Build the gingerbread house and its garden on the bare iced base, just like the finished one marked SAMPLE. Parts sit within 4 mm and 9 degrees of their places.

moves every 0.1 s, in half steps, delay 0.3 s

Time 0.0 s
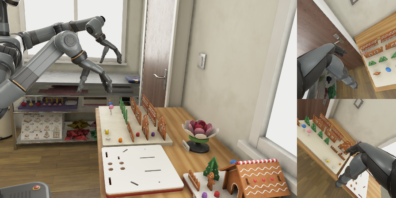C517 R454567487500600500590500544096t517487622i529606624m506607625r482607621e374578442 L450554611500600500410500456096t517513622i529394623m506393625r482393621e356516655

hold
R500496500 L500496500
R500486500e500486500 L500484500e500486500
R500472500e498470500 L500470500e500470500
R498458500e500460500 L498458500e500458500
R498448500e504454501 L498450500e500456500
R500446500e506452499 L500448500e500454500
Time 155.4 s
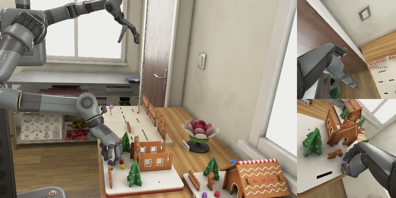C517 R480621441499600499586500448023t517526624i525565625m506565625r487541560e369565448 L476522615500600500412500452096t517513622i529394623m506393625r482393621e378484652

R500474500r500500501
R500454500
R502434500t500497500i500503500m500503500
R508418503m500504500e511482475
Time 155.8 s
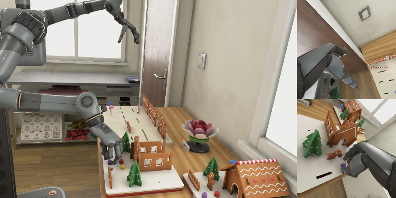C517 R480619441500600499586500448024t517526624i525567624m506566624r487540566e369565448 L476522615500600500412500452096t517513622i529394623m506393625r482393621e378484652

R517408506m500503500e524482473
R531408512e544488476
R544416518e561492480
R559440524
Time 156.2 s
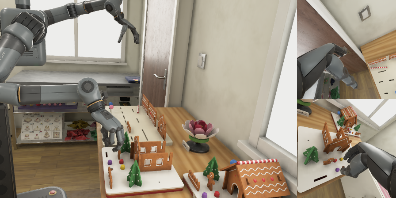C517 R481603442500600499586500448029t517524624i526569624m506569624r487540566e370562445 L475522615500600500412500452096t517513622i529394623m506393625r482393621e378484652

R569464529
R575494540
R576516551
R562530561
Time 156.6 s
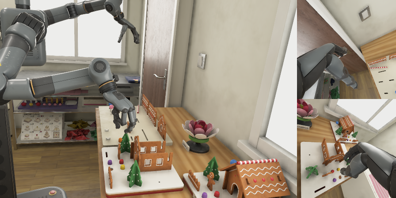C517 R492588446500600500585500448030t517524624i526570624m506570624r487540566e383560440 L475522615500600500412500452096t517513622i529394623m506393625r482393621e378484652

R545536571e549512525
R514538579e523516523
R481538578e497522522
R454536574e474524517
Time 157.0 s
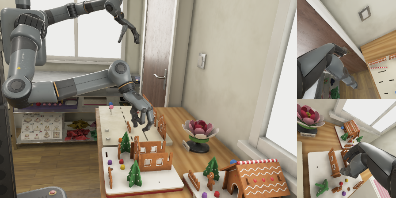C517 R506591456499600500585501448030t517524624i526570624m506570624r487540566e400563444 L476522615500600500412500452096t517513622i529394623m506393625r482393621e378484652

R436532568e460520513
R427532561e448516509
R424534552e445512507
R434540542e449510503
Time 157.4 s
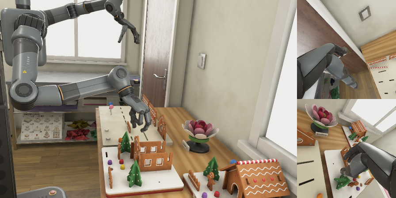C517 R502600474500600499585500448030t517524624i526570624m506570624r487540566e401567449 L476522616500600500412500452096t517513622i529394623m506393625r482393621e378484652

R448542529
R469536518
R485526508
R496516501
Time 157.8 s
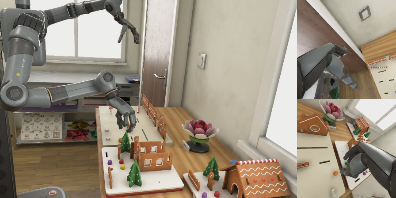C517 R489607484500600499585499448030t517524624i526570624m506570624r487540566e391570451 L475522615500600500412500452096t517513622i529394623m506393625r482393621e378484652

hold
hold
hold
hold
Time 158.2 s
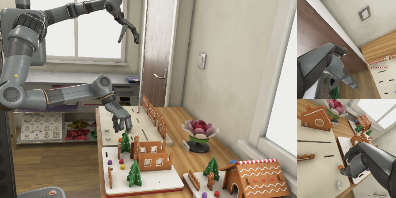C517 R484613487500600499586500448030t517524624i526570624m506570624r487540566e387570451 L476522615500600500412500452096t517513622i529394623m506393625r482393621e378484652

R500508500
R498518500
R498528500
R500534500500500498500t500504500i500498500m500498500
R500530498t500506500i500496500m500495500
R500520500t500506500
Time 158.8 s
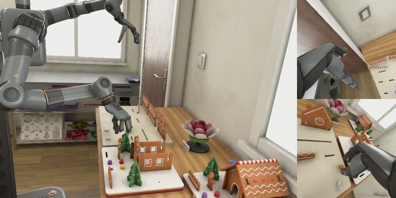C517 R484615487499600499586500448030t517524624i526570624m506570624r487540566e386571452 L476522615500600500412500452096t517513622i529394623m506393625r482393621e378484652

Rt500505500i500496500m500495500
R500502500t500505500i500496500m500495500
Rt500505500i500496500m500495500
Rt500505500i500496500m500495500
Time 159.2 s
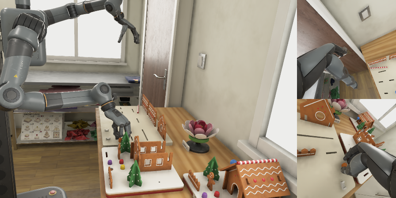C517 R484621487500600499586499448021t517529624i525567624m506566624r487540566e385571453 L476522615500600500412500452096t517513622i529394623m506393625r482393621e378484652

Rt500505500i500496500m500495500
Rt500505500i500496500m500495500
Rt500502499i500499500m500499499
Rt500506498i500499499m500498498
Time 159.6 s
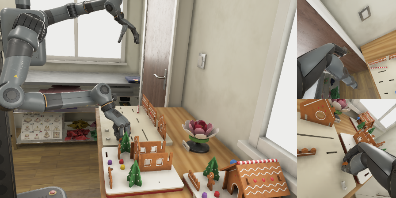C517 R484621487500600499586499448011t517534624i525562624m506560625r487540566e385571453 L475522615500600500412500452096t517513622i529394623m506393625r482393621e378484652

Rt501509497i500497499m500497498r500500497
hold
R500498500i500496499m500496499r500500497
R500488500r500500497
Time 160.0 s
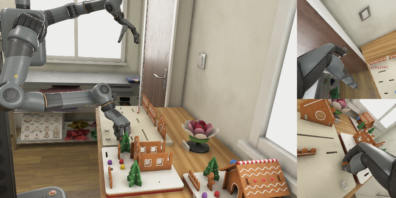C517 R484621487500600499586499448008t517535624i525561625m506559625r487540566e385571453 L475522615500600500412500452096t517513622i529394623m506393625r482393621e378484652

R502474498r500500497
R513454494e516492488
R528436486m500496498r500500497
R550428472
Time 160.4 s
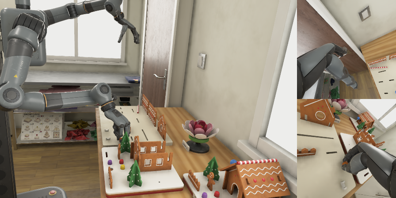C517 R484620486500600499586499448007t517536624i525561625m506559625r487540563e385571453 L476522615500600500412500452096t517513622i529394623m506393625r482393621e378484652

R566432462
R573438453r500501498
R572442445e556480487
R567444436e551474483
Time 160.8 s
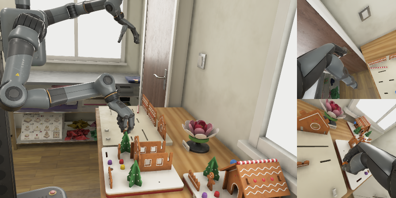C517 R490608483500600499586499448007t517536624i525561625m506559625r487541559e391570451 L475522615500600500412500452096t517513622i529394623m506393625r482393621e378484652

R558446427r500501499
R537450418
R514454413
R482466411
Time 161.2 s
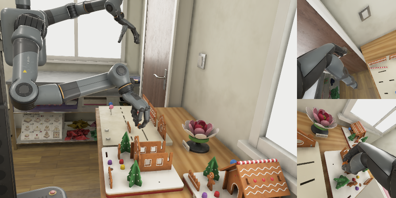C517 R506595471500600500586500448007t517536624i525561625m506558625r487541557e403566448 L476522616500600500412500452096t517513622i529394623m506393625r482393621e378484652

R455480415
R433504424
R422524435
R422548449e406498495
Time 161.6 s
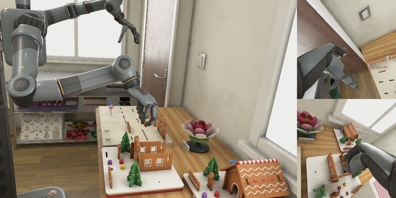C517 R510586455500600500586500448007t517536624i525561625m506558625r486542556e403561443 L476522616500600500412500452096t517513622i529394623m506393625r482393621e378484652

R431566460
R443584470
R457594478
R471592488500500502500
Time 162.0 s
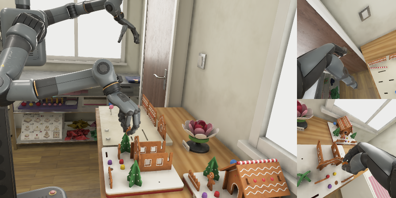C517 R493590438501600500586499448007t517536624i525561625m506558625r486542556e384561441 L475522615500600500412500452096t517513622i529394623m506393625r482393621e378484652

R485582494
R494560497
R498538500
R500516500
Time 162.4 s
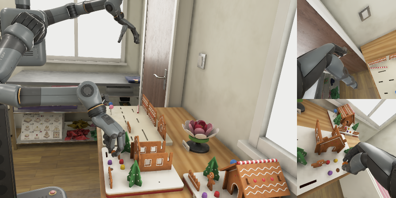C517 R483609433500600499586500448007t517536624i525561625m506558625r486542556e372563445 L475522615500600500412500452096t517513622i529394623m506393625r482393621e378484652

R500504500
hold
hold
hold
